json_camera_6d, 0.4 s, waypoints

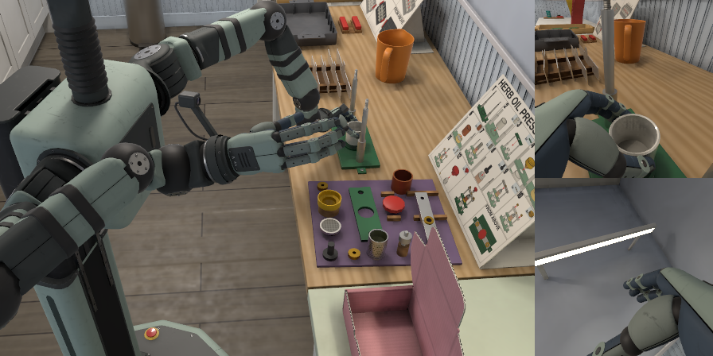R 60 -72 736, 87 -40 29, 40 21 -89, 81, tips 13 -10 103, 18 89 104, 3 90 105, -11 90 102. L 249 -141 1631, 77 49 41, -1 65 -76, 47, tips 13 -9 105, 20 -69 105, 5 -68 105, -8 -36 47. Base. Camera 1032, -1 -76 -65
{"right": {"position": [0.060, -0.072, 0.736], "rotation": [-0.299, -0.890, -0.344, 0.397, 0.211, -0.893], "gripper": 0.081, "thumb": [0.013, -0.010, 0.103], "index": [0.018, 0.089, 0.104], "middle": [0.003, 0.090, 0.105], "ring": [-0.011, 0.090, 0.102]}, "left": {"position": [0.249, -0.141, 1.631], "rotation": [0.636, -0.580, -0.509, -0.012, 0.652, -0.758], "gripper": 0.047, "thumb": [0.013, -0.009, 0.105], "index": [0.020, -0.069, 0.105], "middle": [0.005, -0.068, 0.105], "ring": [-0.008, -0.036, 0.047]}, "base": [0.000, 0.000, 0.000]}

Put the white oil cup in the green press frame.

{"right": {"position": [0.060, -0.072, 0.736], "rotation": [-0.300, -0.890, -0.344, 0.397, 0.212, -0.893], "gripper": 0.081, "thumb": [0.013, -0.010, 0.103], "index": [0.018, 0.089, 0.104], "middle": [0.003, 0.090, 0.105], "ring": [-0.011, 0.090, 0.102]}, "left": {"position": [0.251, -0.135, 1.636], "rotation": [0.639, -0.584, -0.500, -0.012, 0.642, -0.766], "gripper": 0.033, "thumb": [0.015, -0.033, 0.100], "index": [0.019, -0.056, 0.103], "middle": [0.005, -0.057, 0.102], "ring": [-0.008, -0.035, 0.048]}, "base": [0.000, 0.000, 0.000]}
